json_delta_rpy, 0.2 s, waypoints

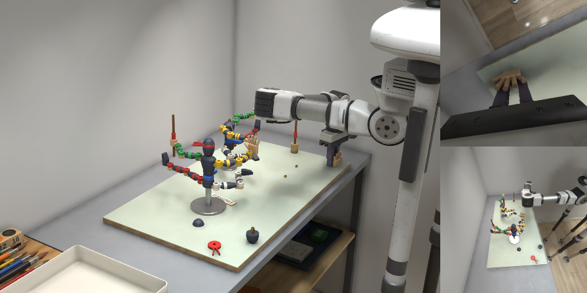R 567 -319 34, -1 0 -100, 8 100 0, 18. Base. Camera -317 1373 866, 59 -71 -38, -77 -64 1

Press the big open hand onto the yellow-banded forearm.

{"arm": {"position": {"x": 0.0, "y": 0.0, "z": 3.5}, "grip": 0.00}, "base": {"forward": -0.1, "left": 0.1, "turn_left": 0.0}}
